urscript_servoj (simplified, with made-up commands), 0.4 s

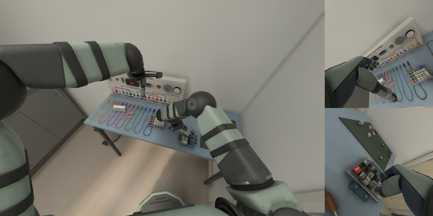R joints 105 -6 29 78 71 -35 94, 464 -197 44, 0 0 -100, -42 -91 0, 5, tips 13 27 105, 13 51 106, 6 37 58, -8 35 51. L joints 147 -1 43 85 44 -24 -3, 571 27 360, 0 0 -100, -100 0 0, 81, tips 13 10 103, 18 -89 104, 3 -89 105, -11 -90 102. Torso joints 772. Base. Camera 134 -10 684, 67 -9 -73, -13 -99 0
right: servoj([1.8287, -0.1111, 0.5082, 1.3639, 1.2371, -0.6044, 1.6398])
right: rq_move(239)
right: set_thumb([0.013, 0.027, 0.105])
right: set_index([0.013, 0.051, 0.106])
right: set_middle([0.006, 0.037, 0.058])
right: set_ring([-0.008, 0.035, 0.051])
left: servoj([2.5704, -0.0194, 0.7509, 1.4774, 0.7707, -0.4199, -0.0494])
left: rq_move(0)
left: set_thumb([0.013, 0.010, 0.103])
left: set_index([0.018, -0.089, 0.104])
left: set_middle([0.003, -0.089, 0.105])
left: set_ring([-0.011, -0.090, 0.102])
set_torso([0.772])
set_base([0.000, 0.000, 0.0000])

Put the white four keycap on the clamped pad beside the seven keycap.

right: servoj([1.8103, -0.1132, 0.5004, 1.3485, 1.2293, -0.5976, 1.6400])
right: rq_move(255)
right: set_thumb([0.013, 0.032, 0.104])
right: set_index([0.014, 0.046, 0.104])
right: set_middle([0.005, 0.037, 0.058])
